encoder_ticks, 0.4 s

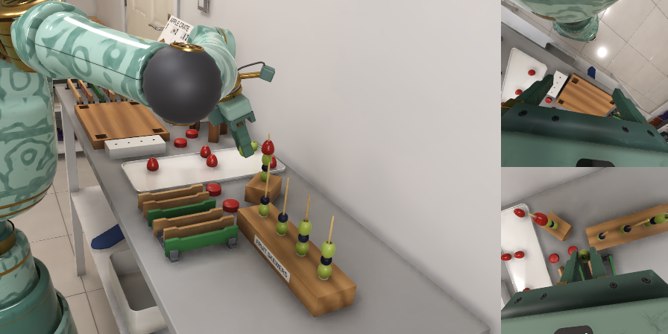R joints 115 92 -115 137 92 -95 -79, 370 -401 175, 35 -16 -92, -41 -91 0, 20. L joints 124 41 -92 143 147 -100 131, 255 138 282, 0 0 -100, 0 100 0, 110. Torso joints 364. Base. Camera -282 -969 548, 69 58 -43, 67 -74 8
3356,3092,738,3610,3098,970,1149,20,3454,2518,1001,3680,3717,909,3539,110,364,0,0,2048

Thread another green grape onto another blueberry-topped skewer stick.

3398,3275,797,3550,3176,947,856,18,3454,2518,1000,3680,3716,908,3539,110,364,0,0,2048
